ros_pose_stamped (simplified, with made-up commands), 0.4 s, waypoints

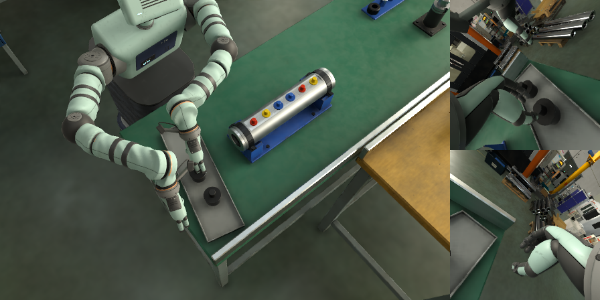R 739 -330 125, 0 0 -100, 92 -40 0, 31, tips 12 17 104, 18 61 105, 4 61 105. L 622 -184 98, 0 1 -100, -96 28 1, 31, tips 13 -18 105, 18 -61 106, 3 -61 106. Base. Camera 1072 -430 1178, -35 29 -89, 66 75 -2
right_pose: {position: {x: 0.7388, y: -0.3297, z: 0.1254}, orientation: {x: -0.837, y: -0.547, z: 0.002, w: 0.000}}
right_gripper: {position: 0.0310}
right_thumb: {thumb_x: 0.0121, thumb_y: 0.0175, thumb_z: 0.1039}
right_index: {index_x: 0.0181, index_y: 0.0612, index_z: 0.1051}
right_middle: {middle_x: 0.0036, middle_y: 0.0610, middle_z: 0.1051}
left_pose: {position: {x: 0.6225, y: -0.1843, z: 0.0984}, orientation: {x: -0.601, y: 0.799, z: 0.004, w: 0.000}}
left_gripper: {position: 0.0310}
left_thumb: {thumb_x: 0.0125, thumb_y: -0.0176, thumb_z: 0.1049}
left_index: {index_x: 0.0176, index_y: -0.0613, index_z: 0.1061}
left_middle: {middle_x: 0.0032, middle_y: -0.0611, middle_z: 0.1056}
base: {forward: 0.0000, left: 0.0000, turn_left: 0.000}

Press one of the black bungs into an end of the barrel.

right_pose: {position: {x: 0.7390, y: -0.3287, z: 0.1254}, orientation: {x: -0.837, y: -0.547, z: 0.002, w: 0.000}}
right_gripper: {position: 0.0313}
right_thumb: {thumb_x: 0.0122, thumb_y: 0.0171, thumb_z: 0.1040}
right_index: {index_x: 0.0182, index_y: 0.0609, index_z: 0.1051}
right_middle: {middle_x: 0.0036, middle_y: 0.0614, middle_z: 0.1048}
left_pose: {position: {x: 0.6227, y: -0.1900, z: 0.0934}, orientation: {x: -0.602, y: 0.798, z: 0.002, w: 0.002}}
left_thumb: {thumb_x: 0.0126, thumb_y: -0.0173, thumb_z: 0.1049}
left_middle: {middle_x: 0.0033, middle_y: -0.0612, middle_z: 0.1055}
base: {forward: 0.0000, left: -0.0001, turn_left: 0.000}
